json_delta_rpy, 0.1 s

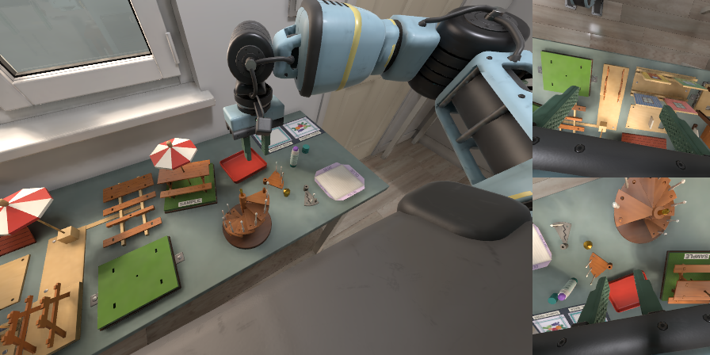R 491 -155 208, 0 0 -100, -2 100 0, 34. L 324 389 290, 0 0 -100, 0 100 0, 110. Base. Head -26 51. Camera 183 -33 522, 56 -27 -78, -43 -90 0

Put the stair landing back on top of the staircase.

{"right": {"position": {"x": 11.0, "y": -11.2, "z": -15.1}, "rotation": {"roll": 0.0, "pitch": 0.1, "yaw": -5.1}}}
